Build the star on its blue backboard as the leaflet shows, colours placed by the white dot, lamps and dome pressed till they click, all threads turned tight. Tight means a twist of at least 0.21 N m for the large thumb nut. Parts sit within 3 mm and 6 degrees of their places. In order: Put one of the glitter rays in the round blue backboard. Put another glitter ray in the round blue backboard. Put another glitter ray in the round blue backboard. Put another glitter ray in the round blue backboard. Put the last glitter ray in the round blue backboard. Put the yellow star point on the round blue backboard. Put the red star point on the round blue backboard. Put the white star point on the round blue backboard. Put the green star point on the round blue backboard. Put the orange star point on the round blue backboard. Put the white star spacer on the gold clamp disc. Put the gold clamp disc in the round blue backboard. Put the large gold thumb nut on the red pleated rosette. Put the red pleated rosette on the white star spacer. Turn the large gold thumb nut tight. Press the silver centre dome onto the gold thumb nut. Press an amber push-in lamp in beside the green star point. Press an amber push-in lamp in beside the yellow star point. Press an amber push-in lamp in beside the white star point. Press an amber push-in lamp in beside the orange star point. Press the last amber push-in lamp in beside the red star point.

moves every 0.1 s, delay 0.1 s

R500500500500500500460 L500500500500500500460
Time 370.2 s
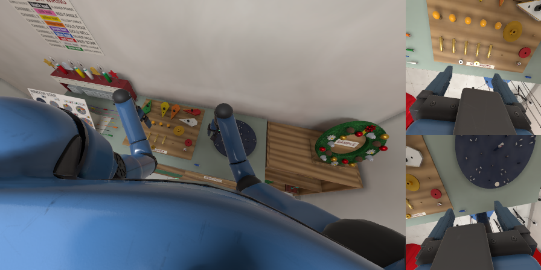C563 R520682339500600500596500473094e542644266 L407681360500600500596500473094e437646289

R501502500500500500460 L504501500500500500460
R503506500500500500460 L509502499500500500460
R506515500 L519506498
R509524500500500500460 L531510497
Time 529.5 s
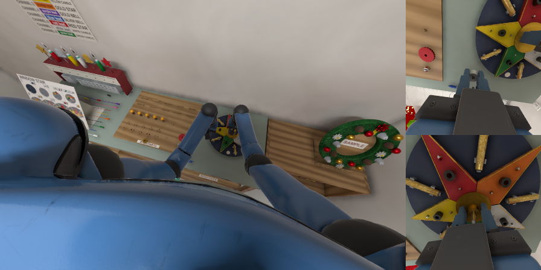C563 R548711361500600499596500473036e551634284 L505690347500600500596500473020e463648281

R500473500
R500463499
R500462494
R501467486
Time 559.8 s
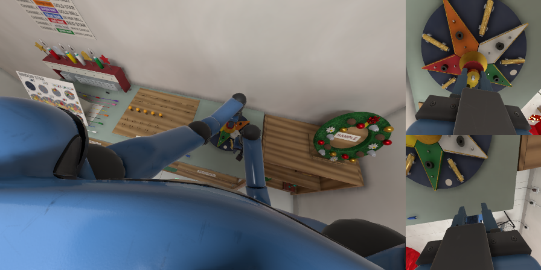C563 R548691319500600499596500473037e552651241 L544700371500600500470500405029e494620313

L500502500500554500500
L500502500499554500500
L500502500499554500500
L500502500500554500500
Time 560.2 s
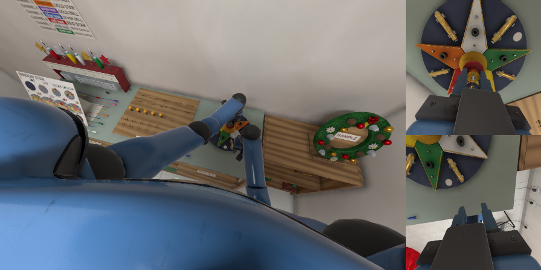C563 R548691319500600499596500473037e552651242 L544700371500600500410500457029e494620313

L500502500500554500500
L500502500500550500500
L500502500500531500500
hold
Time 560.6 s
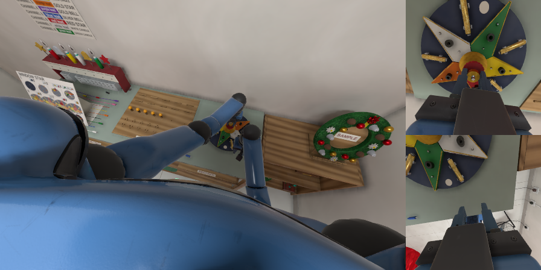C563 R548691319500600499596500473037e552651241 L544700371500600500406500535029e494620313

hold
hold
L500502500500500500510
hold
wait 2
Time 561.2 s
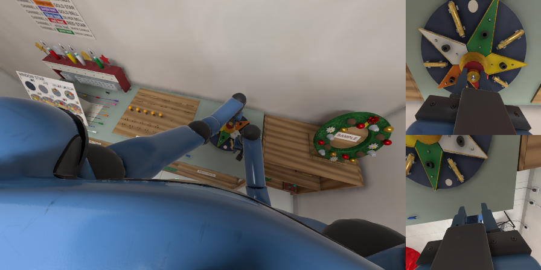C563 R548691319500600499596500473037e552651242 L544700371500600500410500544029e494620313

hold
hold
L500499500500488500500
L500499500500466500500
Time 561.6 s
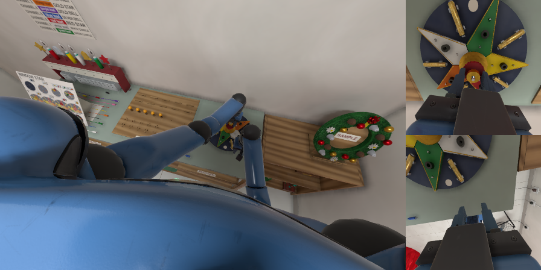C563 R548691318500600499596500473037e552651241 L544701371500600500409500541039e493620312

L500499500500450500500
L499500499500446500500
L499500499500446501500
L500500500500446501500
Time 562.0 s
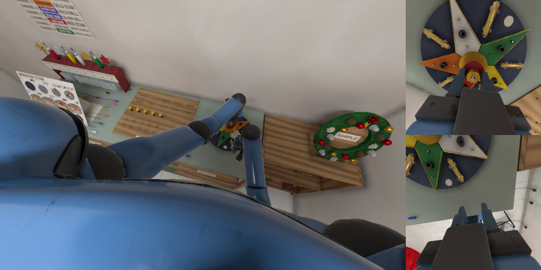C563 R548691319500600499596500473037e552651241 L543701371500600499408499460039e493620313

L501499500501446500500
L500500500501446500500
L500500500500446500500
L500499500500446500500
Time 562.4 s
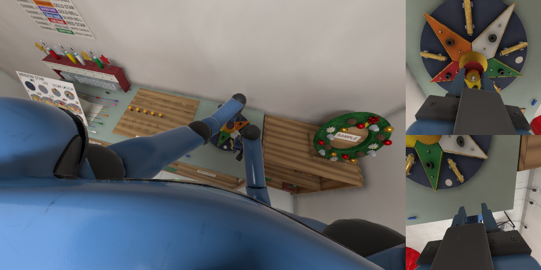C563 R548691319500600499596500473037e552651241 L544700371500600500468500405039e494620313

L499500500500446500500
L500500500500446500500
L500499500500445500500
L500499499500446500500
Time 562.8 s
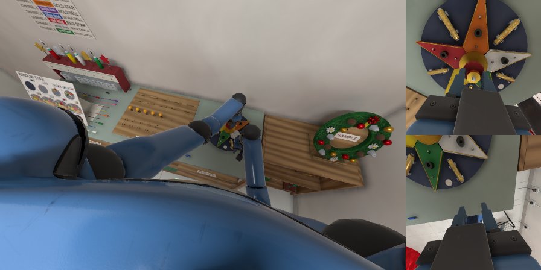C563 R548691318500600499596500473037e552651241 L544700371500600500539500408039e494620313

L500500499500446500500
L500500500500446500500
L500499500500446500500
L500499500500446500500
